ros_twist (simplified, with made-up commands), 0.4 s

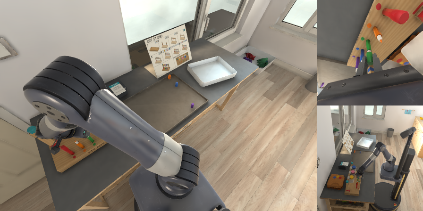R 452 277 144, 27 -21 -94, 60 80 -1, 18. Base. Camera 4 117 784, 51 -31 -80, -52 -86 0

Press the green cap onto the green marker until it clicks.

twist: {linear: {x: 0.000, y: -0.001, z: -0.022}, angular: {x: 0.00, y: 0.00, z: 0.00}}
gripper: {position: 0.009}
cmd_vel: {linear: {x: 0.000, y: 0.000}, angular: {z: 0.000}}
